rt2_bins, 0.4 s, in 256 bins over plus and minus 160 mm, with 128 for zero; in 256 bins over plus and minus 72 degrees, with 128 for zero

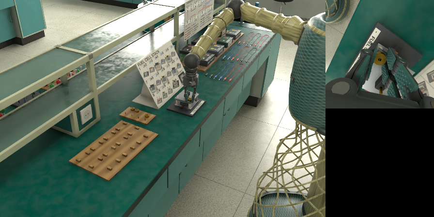R 672 -239 922, 0 0 -100, 99 -12 0, 21. Base. Camera 674 1484 1934, 8 -84 -53, -100 -9 0

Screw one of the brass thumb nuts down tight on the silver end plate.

0 128 128 128 128 128 128 181 128 128 128
